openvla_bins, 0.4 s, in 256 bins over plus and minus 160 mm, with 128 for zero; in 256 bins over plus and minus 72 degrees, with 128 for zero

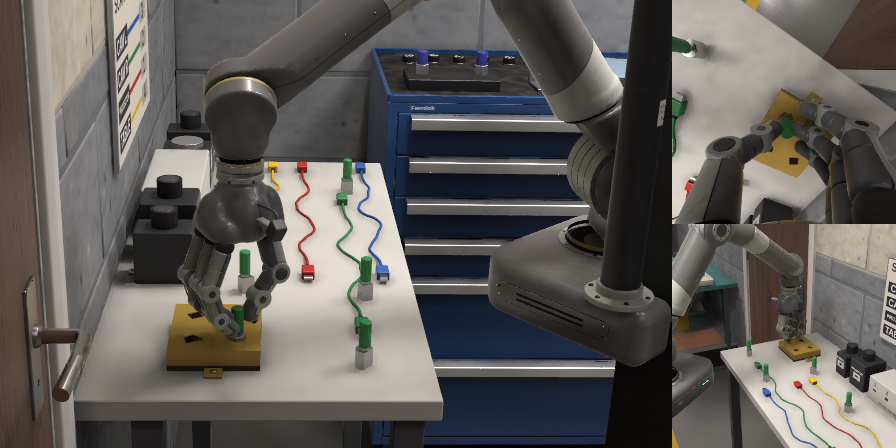R -125 110 1462, -3 94 33, -86 15 -49, 12, tips 0 -15 176, 30 27 178, 0 20 176, -30 27 178. Base. Camera 1553, 3 -93 -36

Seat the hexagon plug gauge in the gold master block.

129 118 124 128 128 128 39 128 120 129 128 133 128 128 135 129 128 133 128 128 128 128
